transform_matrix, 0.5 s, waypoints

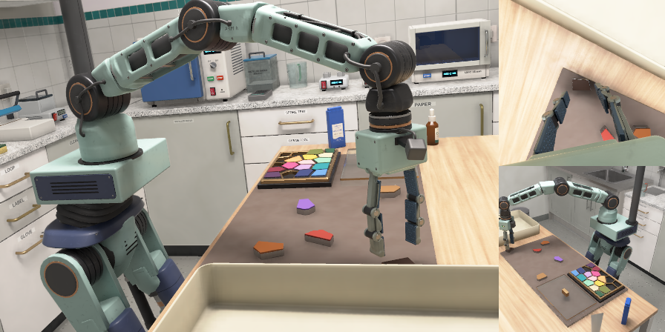R 668 -241 72, 0 -1 -100, -76 -65 1, 61. Base. Camera 683 -1064 447, -28 92 -27, 96 25 -12
matrix: 0.653 -0.758 -0.003 0.668 -0.758 -0.653 -0.009 -0.241 0.005 0.008 -1.000 0.072; gripper: 0.061
base: 0.000 0.000 0.000

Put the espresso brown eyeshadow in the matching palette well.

matrix: 0.640 -0.768 0.004 0.671 -0.768 -0.640 -0.013 -0.245 0.013 0.005 -1.000 0.069
